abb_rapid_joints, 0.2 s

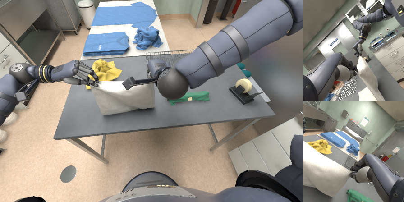R joints 124 21 -127 133 39 -73 129, 488 -43 1078, 35 9 -93, 94 1 35, 0, tips 13 43 124, 22 51 126, 2 48 125, -13 47 121, -28 49 109. L joints 37 55 -33 94 140 -68 -74, 486 177 1078, 2 -71 -70, -3 70 -71, 0, tips 11 -45 124, 22 -49 125, 3 -52 126, -13 -47 122, -27 -49 110. Torso joints 739. Base. Head -6 54. Camera 123 -7 1441, 58 -6 -81, -10 -99 0
T_ROB_R: MoveAbsJ [123.8,21.2,-126.5,133.0,38.7,-73.3,128.8], vmax, fine, tool0;
T_ROB_R: g_MoveTo 0.0;
T_ROB_R: Set_thumb [13.4,42.5,124.1];
T_ROB_R: Set_index [22.0,51.0,125.9];
T_ROB_R: Set_middle [2.0,48.0,125.4];
T_ROB_R: Set_ring [-12.5,46.6,121.4];
T_ROB_R: Set_little [-28.0,48.5,109.3];
T_ROB_L: MoveAbsJ [37.2,54.9,-32.7,94.4,139.9,-67.9,-74.5], vmax, fine, tool0;
T_ROB_L: g_MoveTo 0.0;
T_ROB_L: Set_thumb [11.5,-44.7,123.9];
T_ROB_L: Set_index [22.4,-49.0,125.3];
T_ROB_L: Set_middle [3.1,-51.8,125.9];
T_ROB_L: Set_ring [-12.6,-46.5,121.8];
T_ROB_L: Set_little [-27.3,-49.0,109.6];
Set_torso [739.3];
Set_base [0.0,0.0,0.0];
Set_head [-5.8,54.3];

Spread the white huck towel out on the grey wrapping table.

T_ROB_R: MoveAbsJ [122.3,20.2,-126.8,134.8,39.0,-74.6,130.5], vmax, fine, tool0;
T_ROB_R: Set_thumb [18.8,73.3,107.9];
T_ROB_R: Set_index [18.6,30.8,116.0];
T_ROB_R: Set_middle [4.9,38.9,120.0];
T_ROB_R: Set_ring [-12.5,47.2,121.4];
T_ROB_R: Set_little [-27.8,49.3,109.3];
T_ROB_L: MoveAbsJ [33.5,56.4,-32.5,96.6,141.0,-67.4,-77.3], vmax, fine, tool0;
T_ROB_L: g_MoveTo 0.4;
T_ROB_L: Set_thumb [18.4,-74.7,108.3];
T_ROB_L: Set_index [18.7,-31.6,116.9];
T_ROB_L: Set_middle [4.7,-41.2,120.4];
T_ROB_L: Set_ring [-12.6,-47.2,121.8];
T_ROB_L: Set_little [-27.1,-49.3,109.6];
Set_base [0.1,0.0,0.0];
Set_head [-6.0,54.3];
